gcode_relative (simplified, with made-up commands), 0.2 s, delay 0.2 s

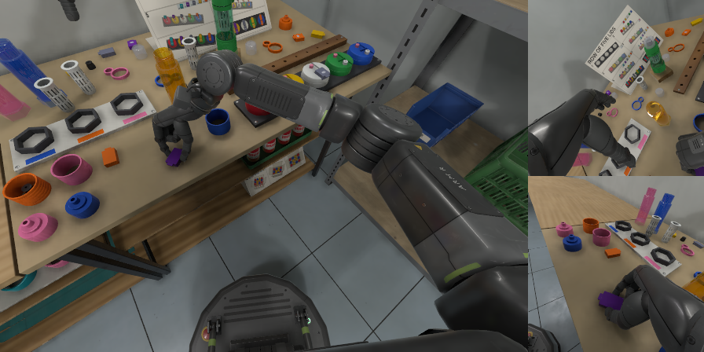R 481 162 814, -39 17 -91, 39 92 0, 13, tips 16 26 124, 15 64 125, 7 43 68, -10 40 60, -21 39 54. L 604 228 1078, 0 0 -100, -100 0 0, 96, tips 15 12 123, 21 -106 124, 4 -106 125, -13 -107 122, -28 -104 102. Base. Camera 160 -7 1232, 50 -7 -86, -10 -99 2

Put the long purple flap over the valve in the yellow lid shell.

T1 G91 G1 X0.2 Y0.0 Z12.5 A0.0 B0.0 C0.0 S0.0
T1 M100 (middle) 0.0 0.0 -1.4
T1 M100 (little) -0.1 0.3 -1.1
